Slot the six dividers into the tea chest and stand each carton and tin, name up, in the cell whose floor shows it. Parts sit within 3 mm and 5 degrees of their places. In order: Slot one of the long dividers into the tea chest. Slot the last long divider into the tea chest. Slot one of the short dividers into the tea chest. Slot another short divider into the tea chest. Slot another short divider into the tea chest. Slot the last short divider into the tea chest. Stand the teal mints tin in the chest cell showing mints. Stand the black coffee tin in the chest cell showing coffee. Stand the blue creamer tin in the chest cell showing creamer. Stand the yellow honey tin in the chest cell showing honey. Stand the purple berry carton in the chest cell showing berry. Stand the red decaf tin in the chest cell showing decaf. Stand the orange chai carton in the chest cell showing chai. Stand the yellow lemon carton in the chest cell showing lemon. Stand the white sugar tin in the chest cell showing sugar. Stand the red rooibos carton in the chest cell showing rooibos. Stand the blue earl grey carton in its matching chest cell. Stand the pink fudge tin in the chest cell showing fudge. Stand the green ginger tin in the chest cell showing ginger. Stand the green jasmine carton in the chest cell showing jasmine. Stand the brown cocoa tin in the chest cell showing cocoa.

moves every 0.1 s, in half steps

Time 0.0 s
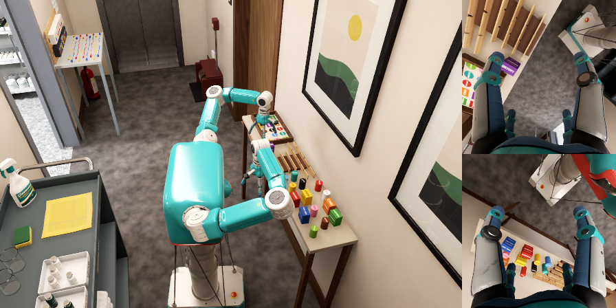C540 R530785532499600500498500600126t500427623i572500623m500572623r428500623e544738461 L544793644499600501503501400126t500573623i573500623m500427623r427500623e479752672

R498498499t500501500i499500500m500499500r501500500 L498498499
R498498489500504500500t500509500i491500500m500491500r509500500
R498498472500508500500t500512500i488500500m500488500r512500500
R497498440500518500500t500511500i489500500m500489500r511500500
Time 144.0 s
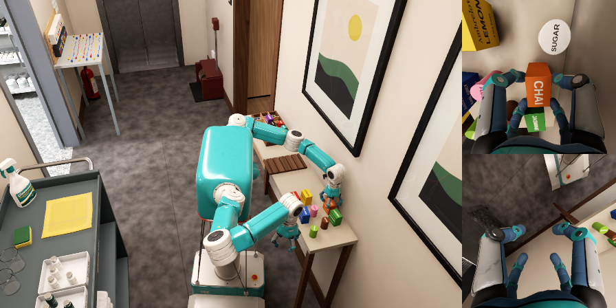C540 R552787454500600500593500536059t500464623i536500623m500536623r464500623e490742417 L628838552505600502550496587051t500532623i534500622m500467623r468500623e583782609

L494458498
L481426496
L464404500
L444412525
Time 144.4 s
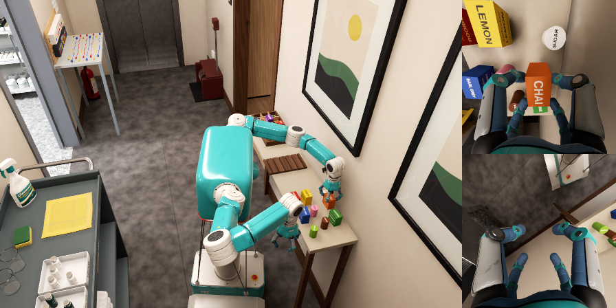C540 R552787454500600500593500536059t500464623i536500623m500536623r464500623e490742417 L624824551505600502550496587050t500531623i533500622m500467623r468500622e584775612

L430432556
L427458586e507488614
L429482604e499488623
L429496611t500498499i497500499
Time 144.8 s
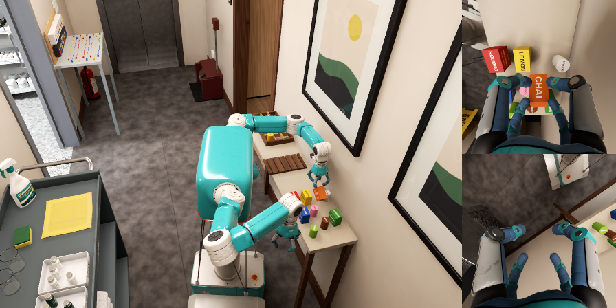C540 R552787454500600500593500536059t500464623i536500623m500536623r464500623e490742417 L609814568506600502550496587041t500523620i523500620m500469622r469500622e586772635

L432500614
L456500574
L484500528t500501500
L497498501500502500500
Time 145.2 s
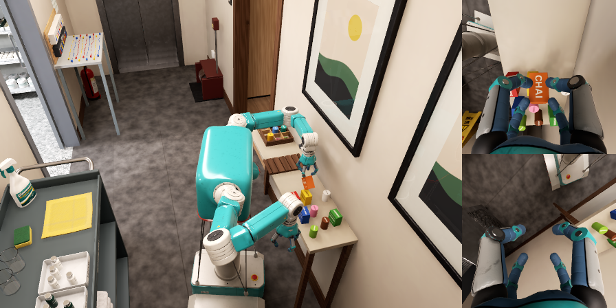C540 R552787454500600500593500536059t500464623i536500623m500536623r464500623e490742417 L599814584505600501550496587041t500523620i522500619m500469622r469500622e582772652

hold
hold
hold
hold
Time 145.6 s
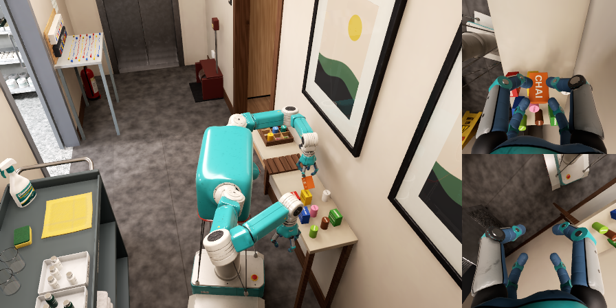C540 R552787454500600500593500536059t500464623i536500623m500536623r464500623e490742417 L599814584505600501550496586041t500524620i522500619m500469622r469500622e582772652

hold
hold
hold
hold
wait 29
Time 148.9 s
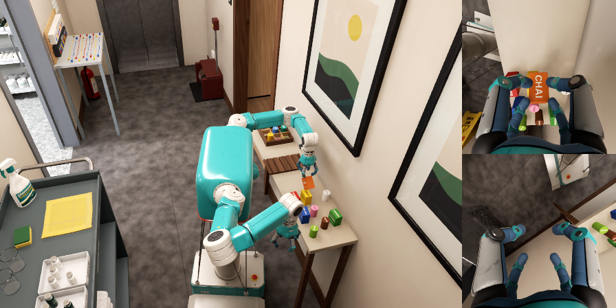C540 R552787454500600500593500536059t500464623i536500623m500536623r464500623e490742417 L599814583505600501550496586041t500524620i522500619m500469622r469500622e582772652

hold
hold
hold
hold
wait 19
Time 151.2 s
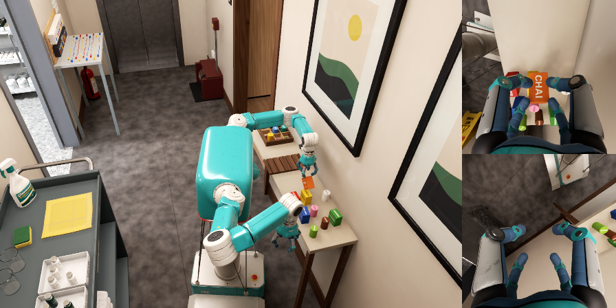C540 R552787454500600500593500536059t500464623i536500623m500536623r464500623e490742417 L599814583505600501550496586041t500524620i522500619m500469622r469500622e582772652

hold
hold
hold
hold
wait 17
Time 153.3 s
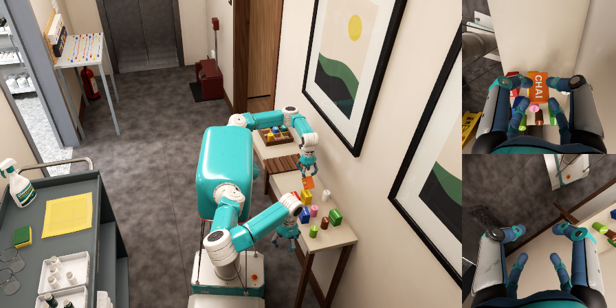C540 R552787454500600500593500536059t500464623i536500623m500536623r464500623e490742417 L599814583505600501550496586041t500524620i522500619m500469622r469500622e582772652

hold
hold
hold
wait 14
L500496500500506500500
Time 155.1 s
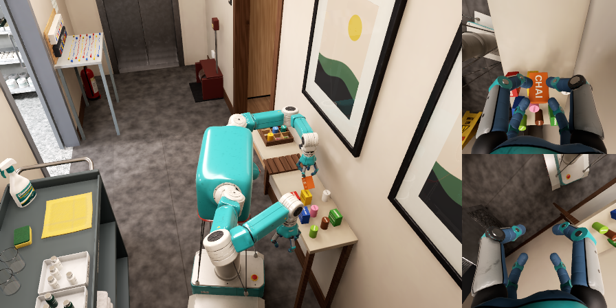C540 R552787454500600500593500536059t500464623i536500623m500536623r464500623e490742417 L599814583505600501550496586041t500524620i522500619m500469622r469500622e582772652

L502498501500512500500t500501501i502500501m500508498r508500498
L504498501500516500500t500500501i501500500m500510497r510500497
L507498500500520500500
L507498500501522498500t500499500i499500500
